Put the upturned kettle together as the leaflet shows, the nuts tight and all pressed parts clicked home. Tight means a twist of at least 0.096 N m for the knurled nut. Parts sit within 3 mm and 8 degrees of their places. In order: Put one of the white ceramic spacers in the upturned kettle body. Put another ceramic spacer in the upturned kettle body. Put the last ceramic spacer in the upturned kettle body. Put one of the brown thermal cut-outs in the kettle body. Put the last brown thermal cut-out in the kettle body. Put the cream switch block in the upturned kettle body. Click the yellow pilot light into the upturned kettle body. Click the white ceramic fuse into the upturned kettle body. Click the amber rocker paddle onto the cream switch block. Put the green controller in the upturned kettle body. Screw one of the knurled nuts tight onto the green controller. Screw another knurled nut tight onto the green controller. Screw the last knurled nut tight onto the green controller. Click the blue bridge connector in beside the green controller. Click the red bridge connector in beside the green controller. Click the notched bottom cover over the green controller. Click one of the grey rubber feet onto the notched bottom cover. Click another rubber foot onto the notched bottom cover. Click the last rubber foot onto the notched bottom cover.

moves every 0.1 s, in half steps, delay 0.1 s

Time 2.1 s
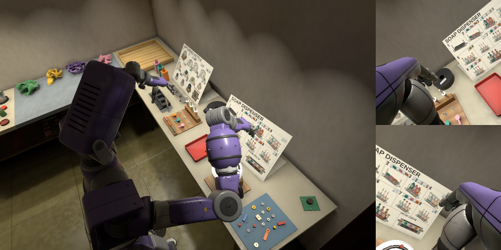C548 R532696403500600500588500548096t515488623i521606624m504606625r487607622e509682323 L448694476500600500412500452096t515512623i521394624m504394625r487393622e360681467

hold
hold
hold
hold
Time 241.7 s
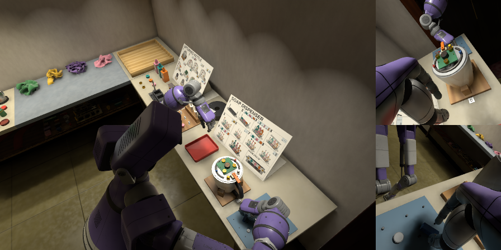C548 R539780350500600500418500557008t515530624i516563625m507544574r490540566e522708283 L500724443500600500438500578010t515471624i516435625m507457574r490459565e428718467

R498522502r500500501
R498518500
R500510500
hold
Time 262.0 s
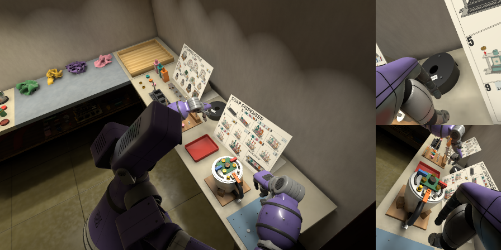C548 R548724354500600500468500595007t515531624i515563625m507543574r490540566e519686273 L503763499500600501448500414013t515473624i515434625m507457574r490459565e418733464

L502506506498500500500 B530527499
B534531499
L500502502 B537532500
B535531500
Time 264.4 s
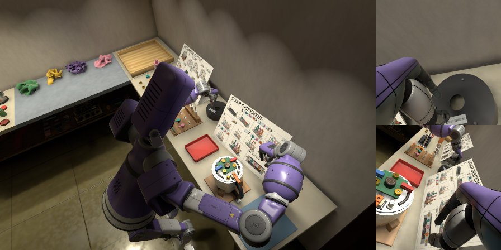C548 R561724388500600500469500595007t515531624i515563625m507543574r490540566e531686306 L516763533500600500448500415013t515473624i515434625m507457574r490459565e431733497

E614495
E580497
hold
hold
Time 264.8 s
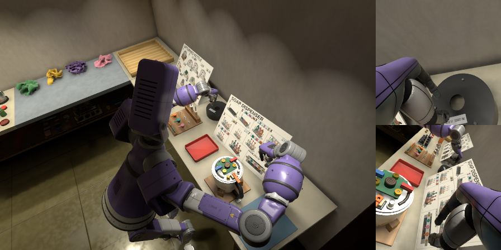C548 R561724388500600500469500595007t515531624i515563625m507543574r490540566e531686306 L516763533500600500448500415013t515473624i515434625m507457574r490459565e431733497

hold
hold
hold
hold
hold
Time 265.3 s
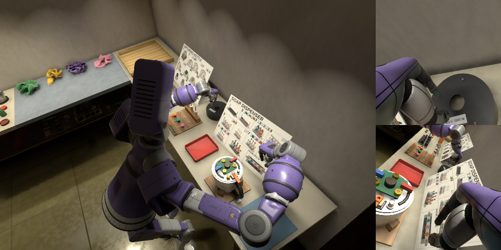C548 R561724388500600500469500595007t515531624i515563625m507543574r490540566e531686306 L516763533500600500448500415013t515473624i515434625m507457574r490459565e431733497

L509506507t500505500i500495500
L520510514t500511500i500490500
L528516517t500515500i500485500
L526518518t500517500i500483500
L518514512t500513500i500487500
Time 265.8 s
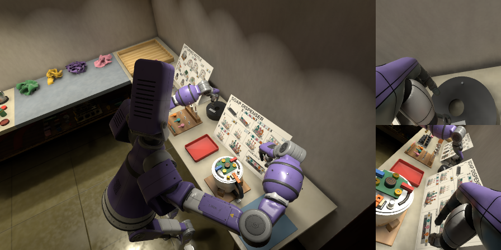C548 R561724388500600500469500595007t515531624i515563625m507543574r490540566e531686306 L520765535500600500448500415027t515482624i515424625m507457574r490459565e435733496

hold
hold
hold
L510512513
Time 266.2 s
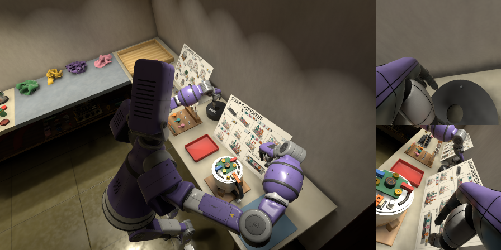C548 R561724388500600500469500595007t515531624i515563625m507543574r490540566e531686306 L522767537500600500448500415046t515495624i515411625m507457574r490459565e437732496

L517524528
L525532535
L525534537
L519532527
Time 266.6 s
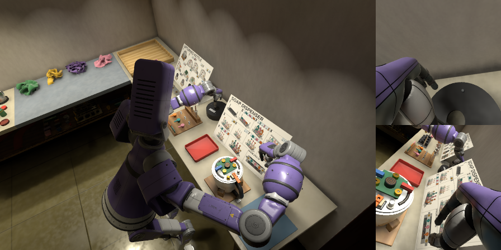C548 R561724388500600500469500595007t515531624i515563625m507543574r490540566e531686306 L525771541500600500448500415047t515495624i515411625m507457574r490459565e442732495

L511530517
L505528507
L501526504
L500516500
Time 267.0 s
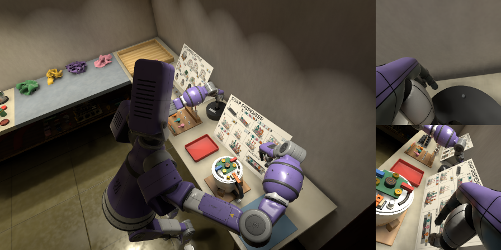C548 R561724388500600500469500595007t515531624i515563625m507543574r490540566e531686306 L528777545500600500448500415047t515495624i515411625m507457574r490459565e446732493

hold
hold
hold
Lt500495500i500506500
hold
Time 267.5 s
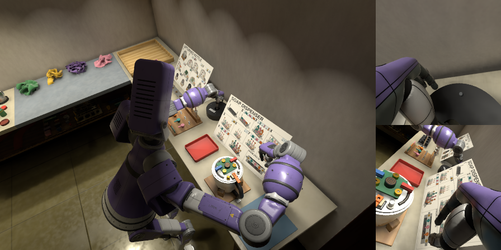C548 R561724388500600500469500595007t515531624i515563625m507543574r490540566e531686306 L528779545500600500448500415047t515495624i515411625m507457574r490459565e446732492

Li500506500
Lt500496500i500505500
Lt500496500i500505500
Li500505500
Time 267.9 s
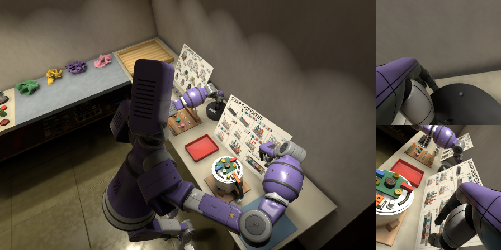C548 R561724388500600500469500595007t515531624i515563625m507543574r490540566e531686306 L528779545500600500448500415037t515489624i515419625m507457574r490459565e446732492

Li500503500
Lt500490499i501511499m500500498r500500499
Lt501482498i502518498m500500497r500500497
Lt501480498i502520497m500500497
L500486500t501478497i502522496m500500497r500500497
L500460500m500500497r500500497
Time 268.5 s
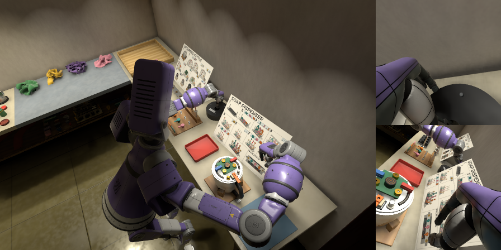C548 R561724388500600500469500595007t515531624i515563625m507543574r490540566e531686306 L528779545500600500448500415034t515488625i515421625m507457571r490459563e446732492

L501428502m500500497
L500404500m500500497r500499497
L500392500
L500390500m500500497r500499497
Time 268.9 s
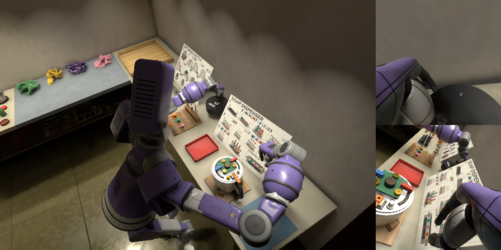C548 R561724388500600500469500595007t515531624i515563625m507543574r490540566e531686306 L528763546500600500448500415034t515488625i515421625m507456567r490459559e446729495

L500388500e512452519
L500390500e515448518
L502392495m500499498r500499498e517450511
L503390486500502500500
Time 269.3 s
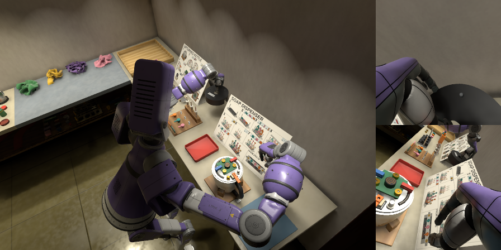C548 R561724388500600500469500595007t515531624i515563625m507543574r490540566e531686306 L528741546500600500448500415034t515488625i515421625m507456565r490458557e448720499

L504392473500504500500
L506400461498504501500
L507398452498504501500
L506402450500506500500
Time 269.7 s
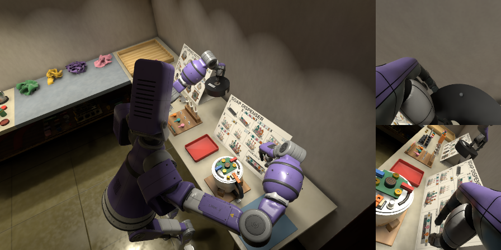C548 R561724388500600500469500595007t515531624i515563625m507543574r490540566e531686306 L529719539500600500446500416035t515488625i515421625m507455563r490457555e453710500

L508402448500506500500
L508402448501506502500
L509412436499506503500
L510434421498506501500
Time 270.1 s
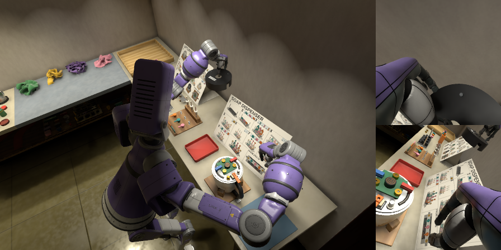C548 R561724388500600500469500595007t515531624i515563625m507543574r490540566e531686306 L530698528500600501443501418035t515488625i515421625m507455563r490457555e459700498

L513460402e524482484
L515486395500504500500e506480498
L515500391500506500500e492470507
L514510392498506501500e493470505
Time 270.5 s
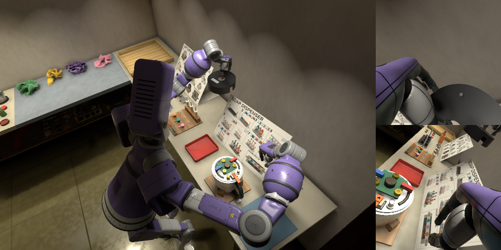C548 R561724388500600500469500595007t515531624i515563625m507543574r490540566e531686306 L533692508500600501440501420035t515488625i515421625m507455563r490457555e464695496

L515508389498506501500e503464497
L515510391498506501500e512464491
L516510393498506501500e519466484
L515508391498506501500e525468477
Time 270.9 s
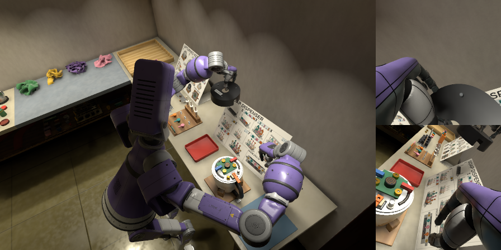C548 R561724388500600500469500595007t515531624i515563625m507543574r490540566e531686306 L536694486500600501437501423035t515488625i515421625m507455563r490457555e464688495

L515506389498506501500e530466471
L515510389498506501500e536470465
L516508393498506501500e534460461
L515508391498506501500e529448459
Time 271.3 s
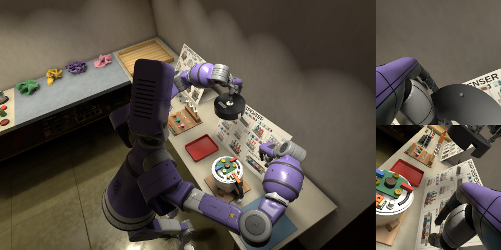C548 R561724388500600500469500595007t515531624i515563625m507543574r490540566e531686306 L539695462500600501433501425035t515488625i515421625m507455563r490457555e470681489

L513522401498506501500e525452460
L511546412497506499500e519462467
Re500494500 L508574439497506499500e508476482
L504594473e497490499
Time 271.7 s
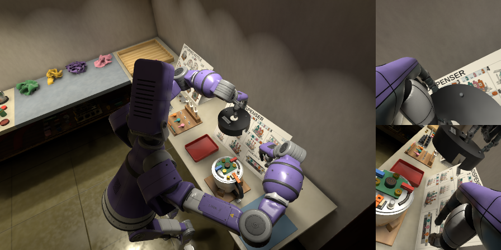C548 R561724388500600500469500595007t515531624i515563625m507543574r490540566e531686306 L542702443500600501430501428035t515488625i515421625m507455563r490457555e476672481

L500596496498504501500e495512510
L501576502498506501500
L500554500
L500522500500502500500
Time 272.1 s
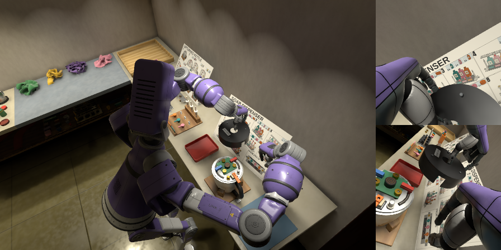C548 R561724388500600500469500595007t515531624i515563625m507543574r490540566e531685306 L542720441500600500428500431035t515488625i515421625m507455563r490457555e476673482

hold
hold
B499499500
B496496500
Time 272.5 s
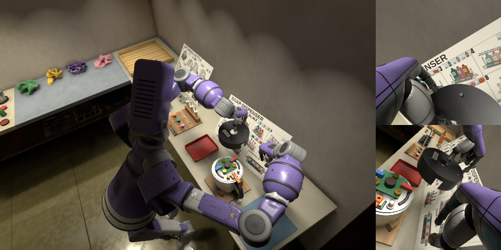C548 R561724388500600500469500595007t515531624i515563625m507543574r490540566e531685306 L542722441500600500428500431035t515488625i515421625m507455563r490457555e476675482

B489489500
B481481501
B473474501
B468469501
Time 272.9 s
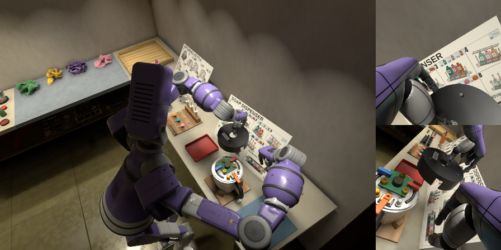C548 R559724381500600499469501595007t515531624i515563625m507543574r490540566e529685301 L540722434500600500428500431035t515488625i515421625m507455563r490457555e474675477

B466467501
B467467502
B469470502
B473474501
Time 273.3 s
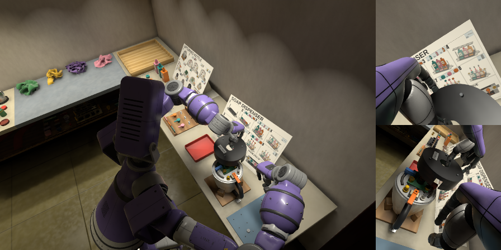C548 R553724362500600500468500595007t515531624i515563625m507543574r490540566e524685283 L534722415500600500428500431035t515488625i515421625m507455563r490457555e468675459

B479480500
B488488500
hold
hold
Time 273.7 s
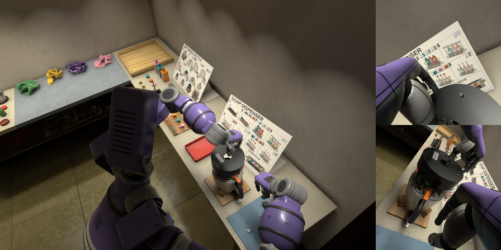C548 R549724352500600500468500595007t515531624i515563625m507543574r490540566e520685271 L530721405500600501428501430035t515488625i515421625m507455563r490457555e464675447

hold
hold
hold
hold
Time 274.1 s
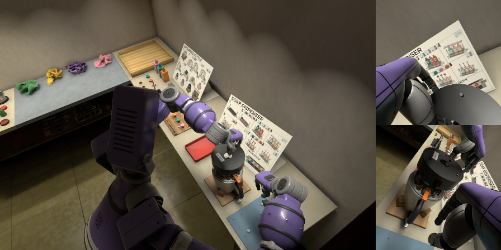C548 R550724353500600500468500595007t515531624i515563625m507543574r490540566e520685271 L531722406500600500428500430035t515488625i515421625m507455563r490457555e464675447

hold
hold
E491501
E468502
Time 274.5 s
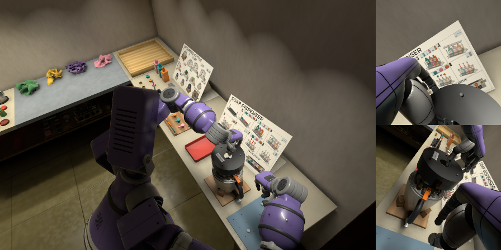C548 R550724353500600500468500595007t515531624i515563625m507543574r490540566e520685271 L531722406500600500428500430035t515488625i515421625m507455563r490457555e464675447

E435505
E401508
E373511
E355513
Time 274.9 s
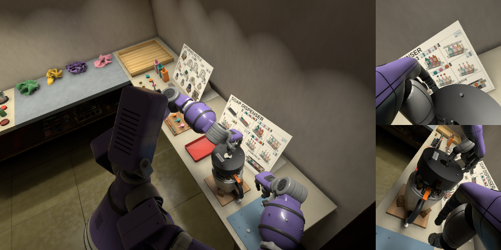C548 R550724353500600500468500595007t515531624i515563625m507543574r490540566e520685271 L531722406500600500428500430035t515488625i515421625m507455563r490457555e464675447

E349513
E355512
E374511
E404508
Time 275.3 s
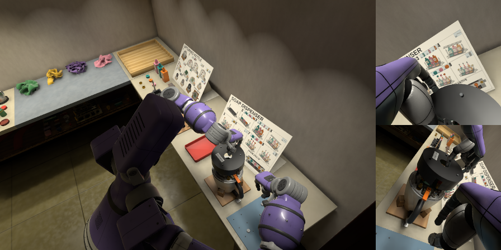C548 R550724353500600500468500595007t515531624i515563625m507543574r490540566e520685271 L531722406500600500428500430035t515488625i515421625m507455563r490457555e464675447

E441505
hold
hold
hold
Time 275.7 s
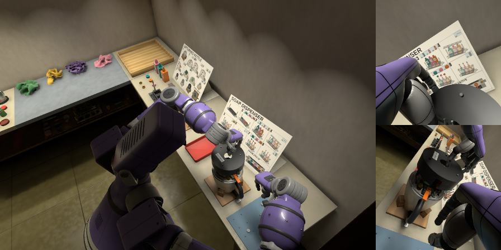C548 R550724353500600500468500595007t515531624i515563625m507543574r490540566e520685271 L531722406500600500428500430035t515488625i515421625m507455563r490457555e464675447

hold
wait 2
L500514498
L500528498500502500500
L500538496
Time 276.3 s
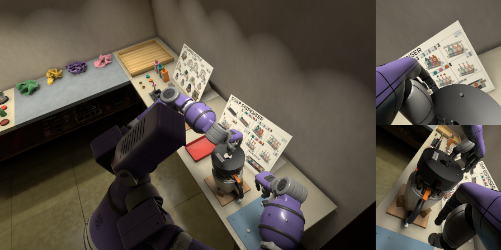C548 R550724353500600500468500595007t515531624i515563625m507543574r490540566e520685271 L531723406500600500428500430035t515488625i515421625m507455563r490457555e464675447

L500534496
L500522496
hold
hold
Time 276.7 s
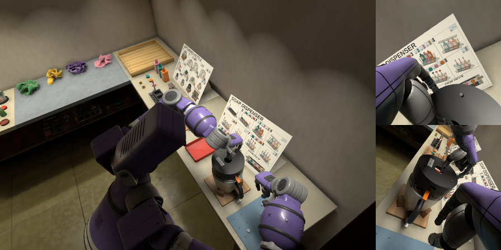C548 R550724353500600500468500595007t515531624i515563625m507543574r490540566e520685271 L531729405500600500428500431035t515488625i515421625m507455563r490457555e465679447

hold
L498504500498500500500
L498508502496500500500
L498510502
